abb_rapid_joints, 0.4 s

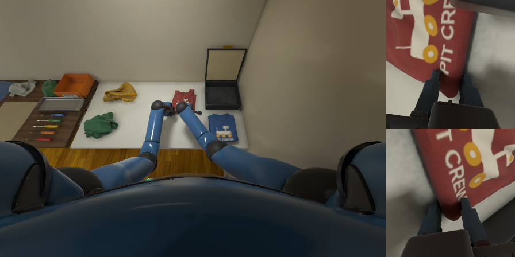R joints -32 29 57 -27 -70 -47, 632 17 25, 48 -20 -85, 87 -5 50, 32. L joints -2 16 78 12 -65 -96, 640 154 25, 47 -20 -86, -87 6 -49, 31. Torso joints 685. Base. Head 0 63. Camera 93 0 811, 46 0 -89, 0 -100 0
T_ROB_R: MoveAbsJ [-31.9,29.3,57.5,-26.9,-69.7,-46.5], vmax, fine, tool0;
T_ROB_R: g_MoveTo 31.5;
T_ROB_L: MoveAbsJ [-2.1,15.9,78.2,11.7,-65.4,-96.5], vmax, fine, tool0;
T_ROB_L: g_MoveTo 30.9;
Set_torso [685.2];
Set_base [0.0,0.0,0.0];
Set_head [0.1,62.9];

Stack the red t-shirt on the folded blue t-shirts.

T_ROB_R: MoveAbsJ [-32.2,29.2,57.2,-27.0,-69.4,-46.2], vmax, fine, tool0;
T_ROB_R: g_MoveTo 15.6;
T_ROB_L: MoveAbsJ [-2.1,15.9,77.8,11.7,-64.9,-96.6], vmax, fine, tool0;
T_ROB_L: g_MoveTo 17.0;
Set_base [-0.1,0.0,0.0];
